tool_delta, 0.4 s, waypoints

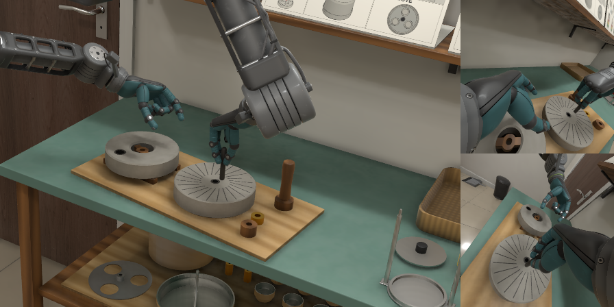R 49 806 1530, 0 100 0, -71 0 70, 2, tips 15 37 124, 24 53 125, 6 56 125, -10 44 55. L -90 779 1654, 54 64 -54, -70 -1 -71, 45, tips 15 -5 125, 15 -88 126, 6 -44 74, -10 -40 66. Base. Camera 927, 4 46 89, 100 -8 0

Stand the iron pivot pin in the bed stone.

R502516504498498500498t500509497i499496498m500494498r500499500 L500500500500500500499t500500500i500500500m500500500r500500500 B500500500
